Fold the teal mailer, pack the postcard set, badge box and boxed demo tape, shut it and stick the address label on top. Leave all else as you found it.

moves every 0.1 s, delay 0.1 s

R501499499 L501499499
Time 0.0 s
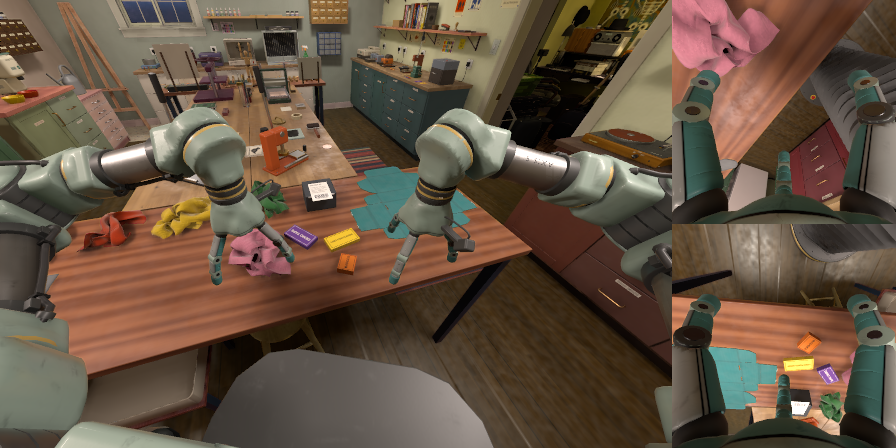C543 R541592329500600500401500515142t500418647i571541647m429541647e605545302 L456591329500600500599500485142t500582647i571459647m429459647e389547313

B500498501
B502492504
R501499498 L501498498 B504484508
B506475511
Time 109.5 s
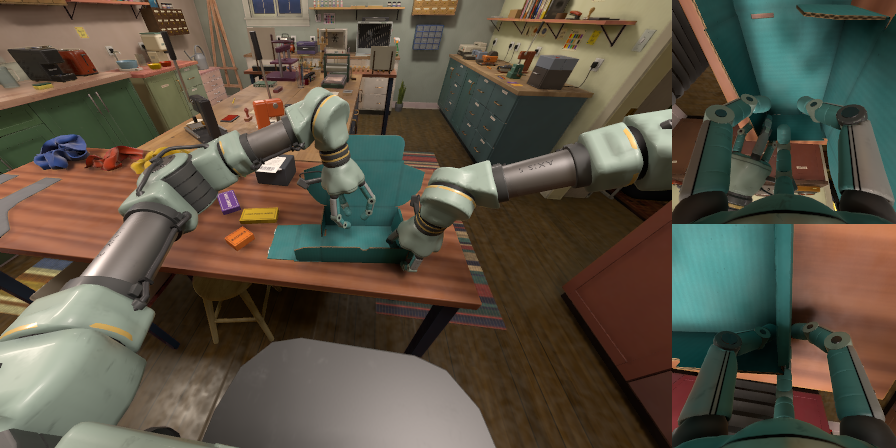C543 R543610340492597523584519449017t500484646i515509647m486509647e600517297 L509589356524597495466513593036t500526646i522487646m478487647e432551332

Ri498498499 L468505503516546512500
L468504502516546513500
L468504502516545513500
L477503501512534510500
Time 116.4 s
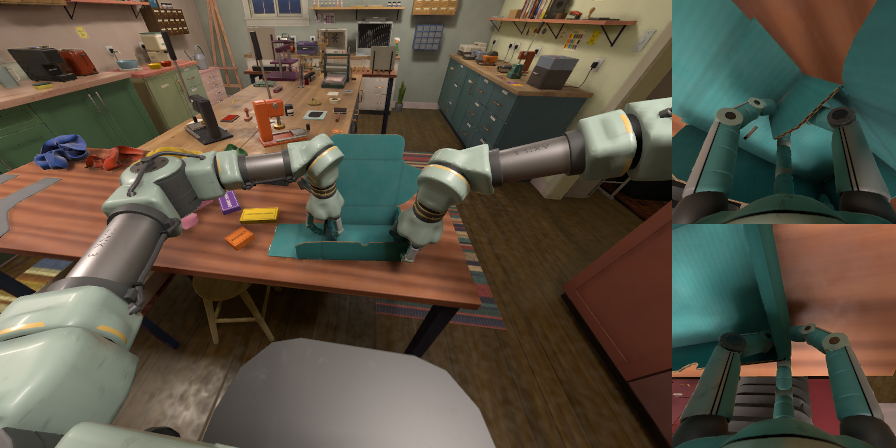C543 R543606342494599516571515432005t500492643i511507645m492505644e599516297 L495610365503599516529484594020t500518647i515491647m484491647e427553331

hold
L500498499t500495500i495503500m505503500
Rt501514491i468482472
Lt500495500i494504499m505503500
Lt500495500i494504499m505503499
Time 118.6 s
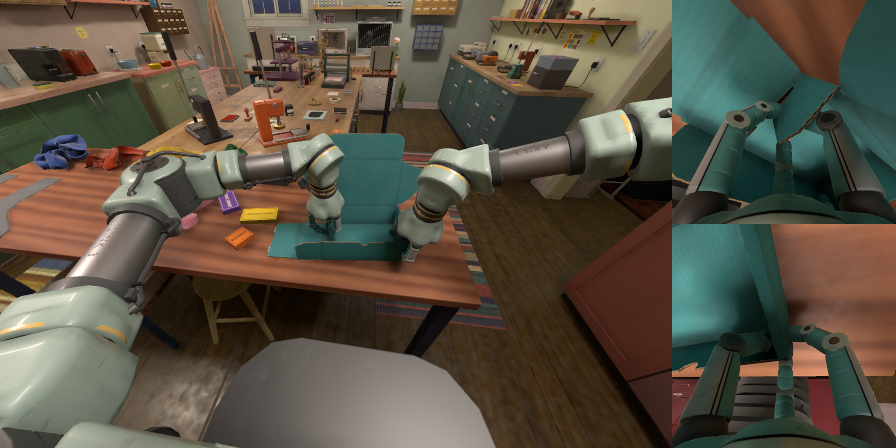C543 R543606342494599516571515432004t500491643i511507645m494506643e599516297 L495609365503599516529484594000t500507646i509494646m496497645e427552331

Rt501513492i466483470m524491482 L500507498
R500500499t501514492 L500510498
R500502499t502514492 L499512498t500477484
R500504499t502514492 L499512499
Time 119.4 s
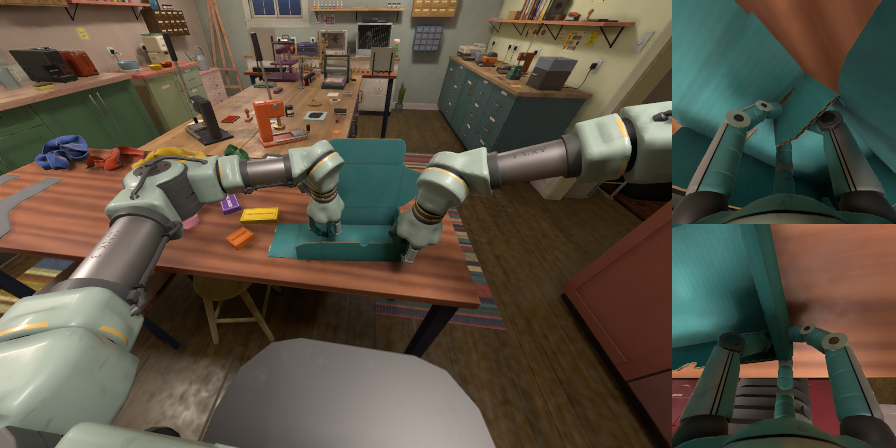C543 R543607343494598517571516432004t500491644i511506645m495506643e599518299 L495612366504599517529483594000t500507645i508495646m496498645e427555332

Rt502514492i468484472
Rt500518488i472484478m522485480
hold
hold
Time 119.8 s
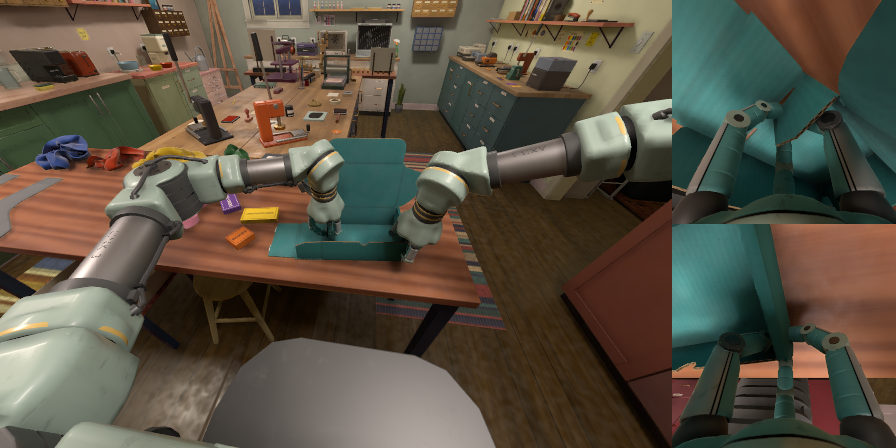C543 R543607343494598516571516432004t500490643i511506644m495505643e599517299 L495611366504599517529483594000t500507645i508495646m496498645e427554333

R500507499500501502500 L500510500498500505500
R500505498502501504500 L501510500498500510500
R500503498503501505500 L501510500498500514500
R501501498503500506500 L501510500498500514500
R500499498503500506500 L501510500498499514500
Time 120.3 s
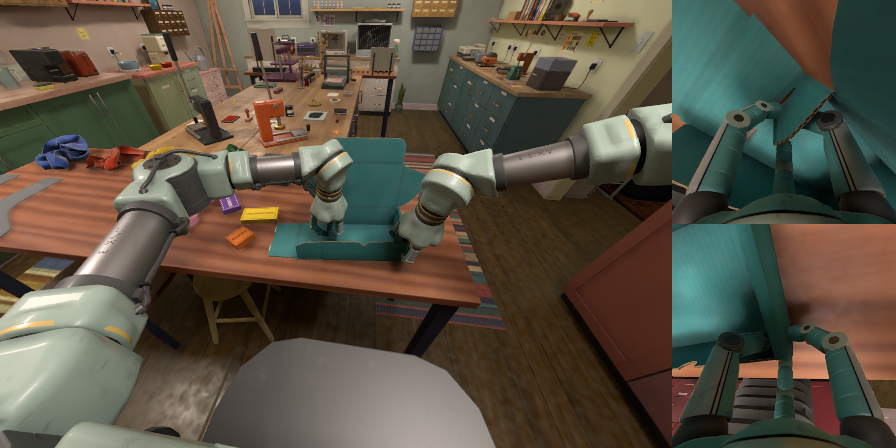C543 R543607343491598519570520431004t500490643i511505644m495505643e601517298 L495612366494599516530486594000t500506645i508495645m496498645e432551334

R500498498503501506500 L500509500498499514500
R500498498 L500509500498500515500
L499509500497500514500
R499498499501500501500 L498509499498500510500
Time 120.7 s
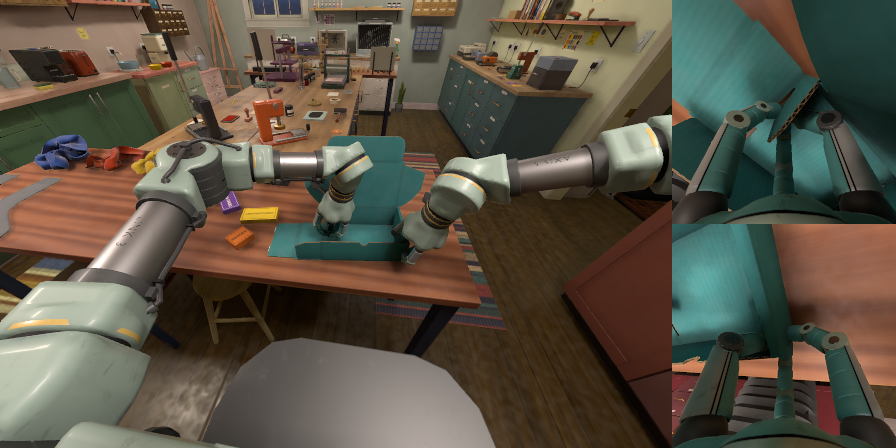C543 R543607342485596522568526432004t500489644i511505644m495505643e605519295 L496612366478596515531492595000t500506645i508494646m496497645e443546334

Rt500520487m521486481
L497509499
hold
hold
Ri472485479m505497497
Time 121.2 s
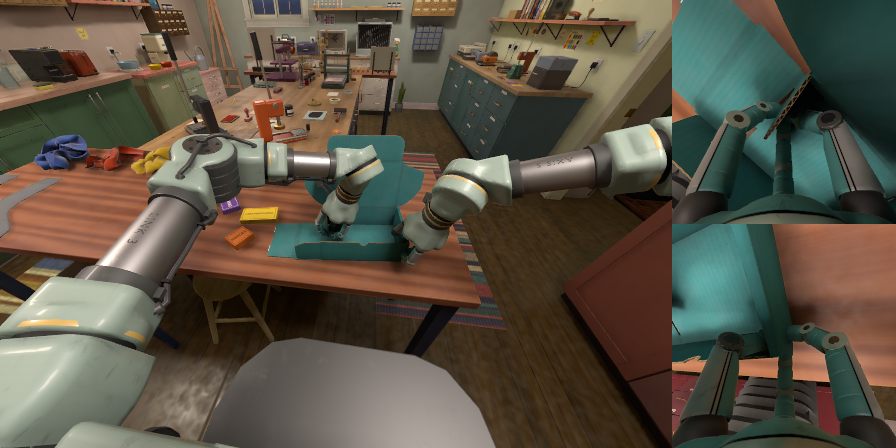C543 R543607342484596522568527432004t500489644i511505644m495505643e605519295 L496612366470594515531495595000t500506645i509494646m496497644e448545334

R500498499m493504503
Rm491505503
Rm490506503
Rm497502501
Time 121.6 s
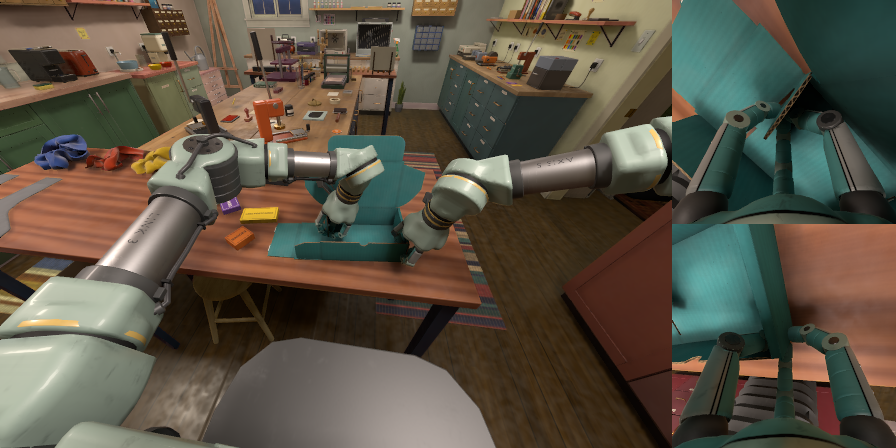C543 R543607342484596523568527432010t500490644i510506645m487509645e606519295 L496612366470594515531495595000t500506645i509494646m496497644e448545334

Rm503498499
hold
hold
hold
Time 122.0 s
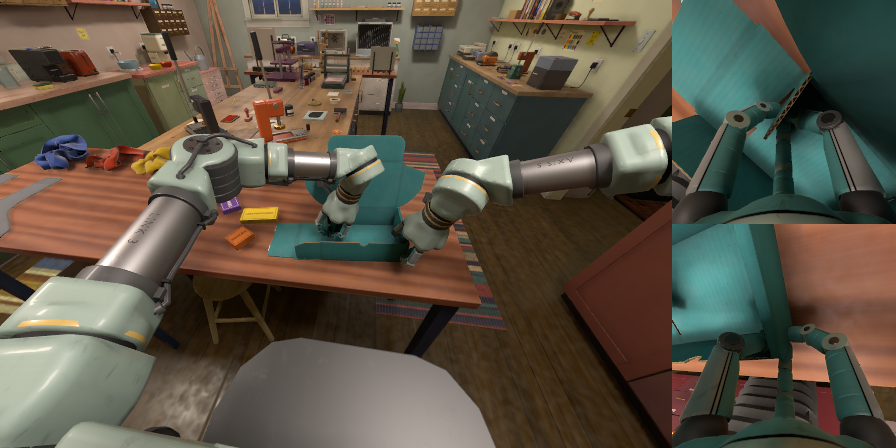C543 R543607342484596523568527432008t500490644i510506645m489508645e606519295 L496612366470594515531495595000t500506645i509494646m496497644e448545334

Rt500501500i503502500m505495501
Rt500501500i504502500
Rt500501500i505503500m503497502
Ri502503499m502498501
Ri499500500m502497501
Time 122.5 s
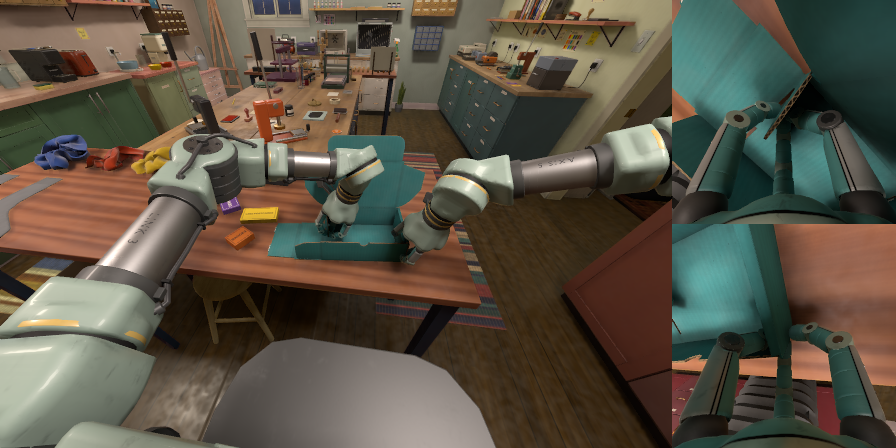C543 R543607342484596523568527432009t500488645i514508645m492505647e606519295 L496612366470594515531495595000t500506645i509494646m496497644e448545334

Rt500502498i497499500m503496499
hold
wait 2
Rt500501500m498501500
Rt500501500i500499500m496502500
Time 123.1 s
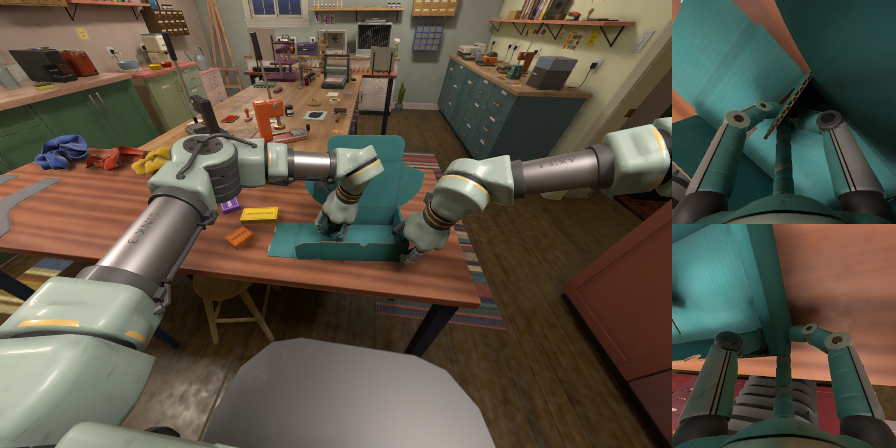C543 R543607342484596523568527432008t500486645i512508644m493504648e606519295 L496612366470594515531495595000t500506645i509494646m496497644e448545334

Rt500501500m495503500
hold
R499499500t500500499m500500501
Rm502499500
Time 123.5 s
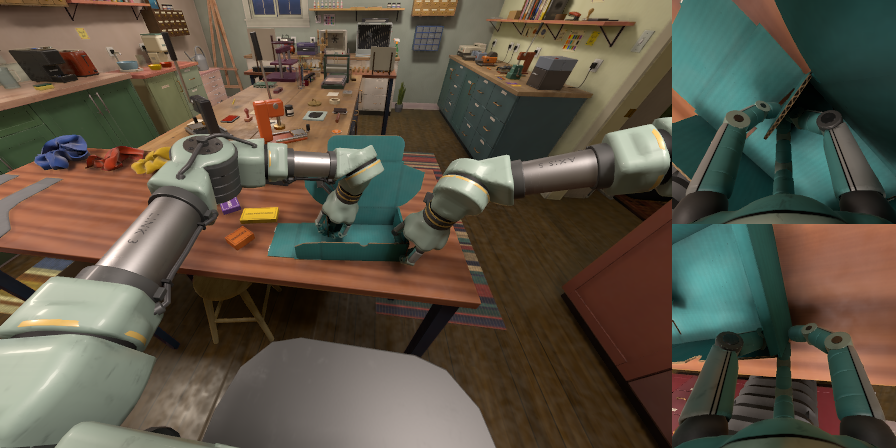C543 R543607342484596523568527432012t500486645i512507644m488506648e606519295 L496612366470594515531495595000t500506645i509494646m496497644e448545334

hold
Rt500501500i499500500m504498499
Rm505496499
Ri498500500m507495498
